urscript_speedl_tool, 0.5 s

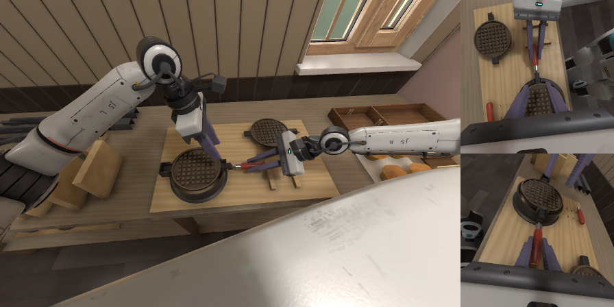R 78 473 291, -72 68 13, -7 -25 96, 24. L -44 365 283, 29 96 3, 8 0 -100, 45. Base. Head -19 54. Camera 535, 0 81 59, 100 0 0

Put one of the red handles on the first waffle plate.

speedl(in_tool([0.012, 0.000, 0.010, 0.00, 0.00, 0.00]), a=5) # right
rq_move(255) # right
speedl(in_tool([0.000, 0.000, 0.000, 0.00, 0.00, 0.00]), a=5) # left
rq_move(165) # left
set_base([0.000, 0.000, 0.000])
set_head([0.00, 0.00])
